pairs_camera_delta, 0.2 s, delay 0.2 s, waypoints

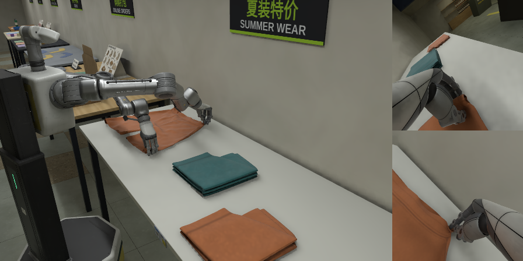R 48 -50 1985, 9 90 43, 70 -36 62, 0, tips 21 60 129, 31 62 138, 5 46 130, -11 49 129. L -246 103 1714, 3 91 42, -48 -36 80, 36, tips 14 -24 134, 25 -78 136, 6 -75 135, -11 -74 132. Base. Camera 1587, -4 -92 -40

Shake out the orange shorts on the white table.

R: position x=+0 y=+0 z=+1 rotation rx=-0.2 ry=-0.7 rz=-0.1 thumb thumb_x=+1 thumb_y=+19 thumb_z=-12 index index_x=-12 index_y=-31 index_z=-13 middle middle_x=+0 middle_y=+0 middle_z=+0 ring ring_x=+0 ring_y=+1 ring_z=+0 | L: position x=-2 y=+0 z=+5 rotation rx=+0.5 ry=-0.1 rz=+0.1 grip=-13 thumb thumb_x=+1 thumb_y=-6 thumb_z=+0 index index_x=+0 index_y=+9 index_z=+0 middle middle_x=+0 middle_y=+8 middle_z=+0 ring ring_x=+0 ring_y=+10 ring_z=+0 | base forward=+0 left=+0 turn_left=+0.0
